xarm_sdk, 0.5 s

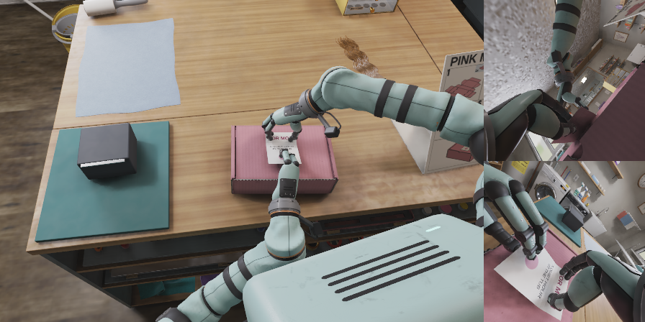R 576 -58 947, 1 0 -100, 30 96 1, 36, tips 13 16 104, 18 64 105, 3 64 105. L 499 -51 962, 86 -9 -50, -48 14 -86, 5, tips 13 -31 105, 16 -49 105, 3 -48 106. Base. Camera 105 112 1606, 53 -8 -84, -13 -99 1
right.set_servo_cartesian([575.9, -58.2, 946.8, 179.6, 0.2, 162.8])
right.set_gripper_position(380)
right.move_thumb(13.3, 15.5, 103.9)
right.move_index(17.8, 64.1, 105.2)
right.move_middle(3.4, 64.3, 104.8)
left.set_servo_cartesian([498.7, -50.8, 961.5, -119.9, 4.6, -98.3])
left.set_gripper_position(55)
left.move_thumb(13.1, -30.6, 105.1)
left.move_index(16.3, -48.6, 105.4)
left.move_middle(3.3, -48.3, 105.9)
base.move(0.0, 0.0, 0.0)

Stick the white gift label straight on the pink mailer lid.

right.set_servo_cartesian([575.6, -58.5, 940.2, 180.3, -0.1, 162.8])
right.set_gripper_position(414)
right.move_thumb(12.4, 14.5, 104.8)
right.move_index(17.9, 66.7, 105.5)
right.move_middle(3.5, 64.5, 106.3)
left.set_servo_cartesian([499.1, -50.5, 961.3, -120.0, 4.6, -98.3])
left.set_gripper_position(296)
left.move_thumb(12.4, -15.6, 102.8)
left.move_index(16.8, -56.9, 105.4)
left.move_middle(3.3, -56.3, 105.4)
